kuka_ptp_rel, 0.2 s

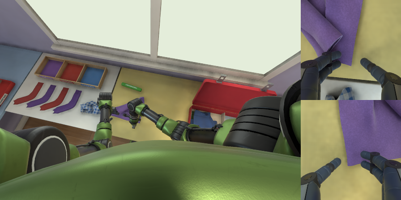R joints -47 5 68 32 -89 62, 298 82 32, 7 -2 -100, 94 -34 8, 40, tips 0 -29 145, 12 28 146, -12 28 146. L joints 5 -3 77 -15 -107 -25, 363 269 28, 6 -2 -100, -94 34 -6, 40, tips 0 29 145, 12 -28 147, -12 -28 147. Torso joints 761. Base. Head -6 69. Camera 88 -4 1001, 36 -4 -93, -10 -100 0

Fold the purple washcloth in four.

R: GRIP(40.5)
L: PTP_REL {A1 -0.08, A2 -0.10, A3 0.18, A4 0.04, A5 -0.10, A6 0.06}
L: GRIP(39.9)
